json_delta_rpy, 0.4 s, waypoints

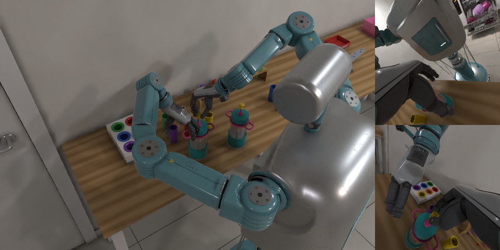R 458 -17 1093, 0 25 -97, 99 14 4, 11, tips 14 32 124, 21 58 125, 4 56 125. L 457 86 1066, -1 0 -100, 89 47 -1, 80, tips 15 1 125, 21 -94 125, 4 -95 125. Base. Camera -84 649 1917, 47 -52 -72, -75 -67 -1

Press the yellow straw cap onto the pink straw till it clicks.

{"right": {"position": {"x": 0.0, "y": 0.0, "z": -5.0}, "rotation": {"roll": 0.0, "pitch": -0.1, "yaw": 0.0}, "grip": 0.00, "thumb": {"thumb_x": -0.1, "thumb_y": 6.4, "thumb_z": -1.5}, "index": {"index_x": -0.3, "index_y": -4.4, "index_z": -1.4}, "middle": {"middle_x": 0.7, "middle_y": -2.9, "middle_z": -1.3}}, "left": {"position": {"x": 0.0, "y": -0.1, "z": 0.0}, "grip": 0.84, "thumb": {"thumb_x": 0.6, "thumb_y": 0.0, "thumb_z": 0.1}, "index": {"index_x": 0.1, "index_y": -0.2, "index_z": 0.0}, "middle": {"middle_x": -0.2, "middle_y": -0.1, "middle_z": -0.1}}, "base": {"forward": -0.1, "left": 0.0, "turn_left": 0.0}}
